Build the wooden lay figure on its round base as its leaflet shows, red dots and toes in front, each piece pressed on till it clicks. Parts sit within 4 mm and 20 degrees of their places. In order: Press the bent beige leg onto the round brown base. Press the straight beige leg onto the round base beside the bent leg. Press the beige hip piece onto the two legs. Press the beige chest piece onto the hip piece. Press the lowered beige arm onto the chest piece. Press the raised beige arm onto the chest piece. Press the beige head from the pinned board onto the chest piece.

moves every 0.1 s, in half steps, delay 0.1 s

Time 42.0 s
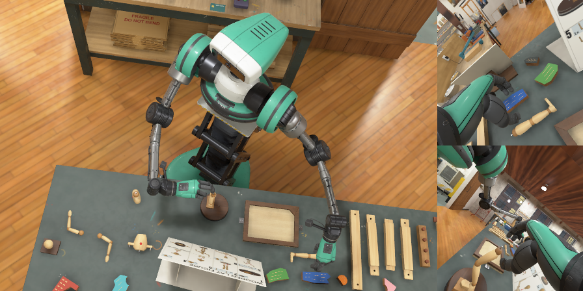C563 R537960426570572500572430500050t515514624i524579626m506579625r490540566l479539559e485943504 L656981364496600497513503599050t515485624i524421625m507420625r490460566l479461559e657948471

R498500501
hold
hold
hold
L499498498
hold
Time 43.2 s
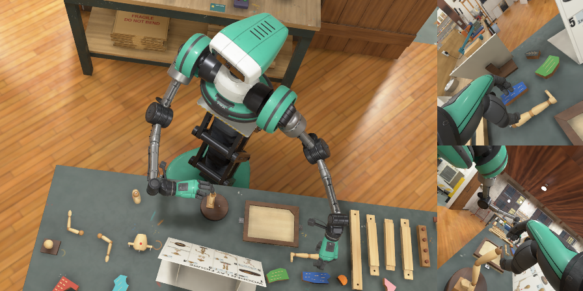C563 R536960426570572500572430500050t515514624i524579626m506579625r490540566l479539559e485943505 L663988369496600500509501600050t515485624i524421625m507420625r490460566l479461559e657950475

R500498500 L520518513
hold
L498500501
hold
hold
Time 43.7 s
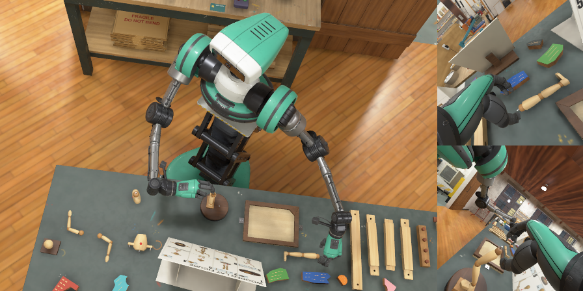C563 R537960426570572500572430500050t515514624i524579626m506579625r490540566l479539559e485943505 L667991371495600500507500600050t515485624i524421625m507420625r490460566l479461559e656951477

L500498500
L498496501
L484488502500498500500
L466480505
L450482508
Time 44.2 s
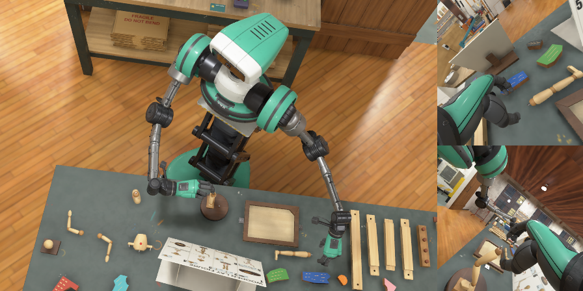C563 R537960426570572500572430500050t515514624i524579626m506579625r490540566l479539559e485943505 L665990371495600500506500600050t515485624i524421625m507420625r490460566l479461559e656951478

L444490509500498500500
L457506508
L474520503
L490516501
L498506501
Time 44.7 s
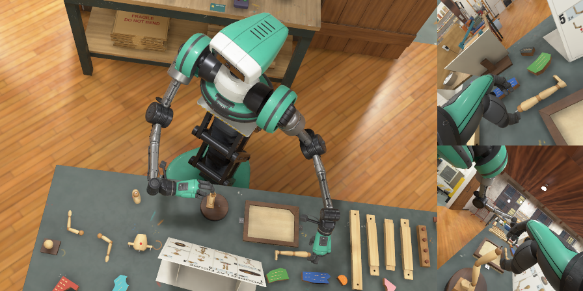C563 R537960426570572500572430500050t515514624i524579626m506579625r490540566l479539559e485943505 L654991373495600500505500600050t515485624i524421625m507420625r490460566l479461559e654953480

L500500500
hold
L498502501
L494512502500498500500
L490524501
L487536499500498500500
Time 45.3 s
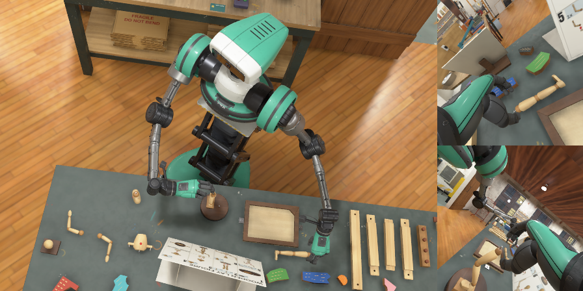C563 R537960426570572500572430500050t515514624i524579626m506579625r490540566l479539559e485943505 L653993373495600500505500600050t515485624i524421625m507420625r490460566l479461559e653954480

L486544502500498500500
L488548501499496498500
L490546501
L494538502
L498526501
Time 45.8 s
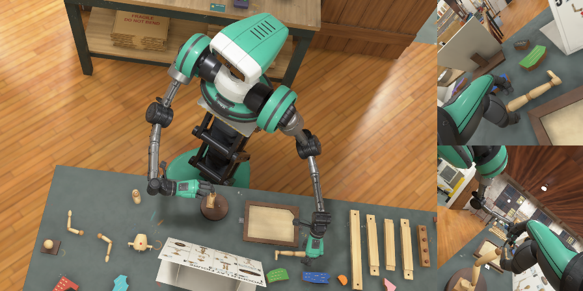C563 R537960426570572500572430500050t515514624i524579626m506579625r490540566l479539559e485943505 L651999373496600500503500600050t515485624i524421625m507420625r490460566l479461559e650957481

L500514500
hold
hold
hold
L501498502t500494500i500505500m500505500
L501498504501500502500
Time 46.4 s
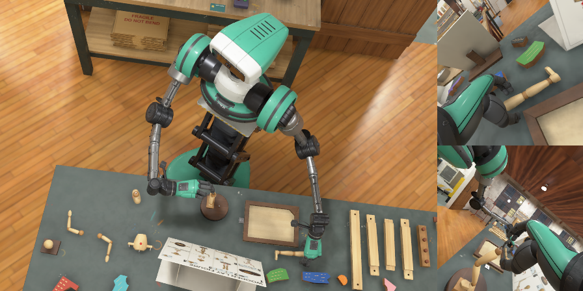C563 R537960426570572500572430500050t515514624i524579626m506579625r490540566l479539559e485943505 L650999373496600500503500600049t515485624i524421625m507421625r490460566l479461559e649957481

Li500505500m500505500
Lt500496500i500505500m500505500
Lt500496500i500505500m500505500
Lt500496500i500505500m500505500
Lt500495500i500505500m500505500
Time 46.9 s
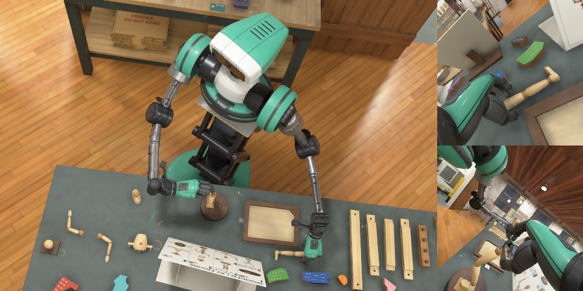C563 R537960426570572500572430500050t515514624i524579626m506579625r490540566l479539559e485943505 L651999374495600500503500600033t515477625i524429625m507429625r490460566l479461559e649957481

Lt500495500i500505500m500505500
Lt500495500i500505500m500505500
Lt500495500i500505500m500505500
Lt500495500i500505500m500505500
Lt500500499i500505500m499500500
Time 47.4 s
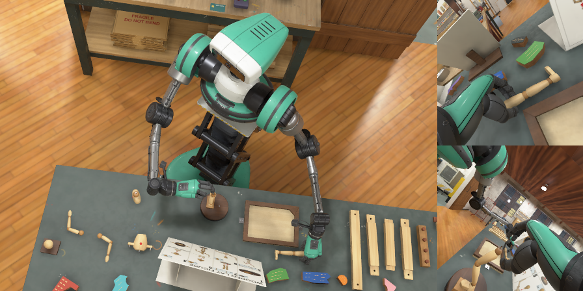C563 R537960426570572500572430500050t515514624i524579626m506579625r490540566l479539559e485943505 L651999374495600500503500600021t515472625i524437625m507436626r490460566l479461559e649957481

Lt501493498i499502499m499503498
Lt502483495i498506498m499507497r500500497l500500498
Lt503475491i498509496m500511495
Lt502475491i498511496m500512495r500500497l501500497
L500492500i498512496r500500497
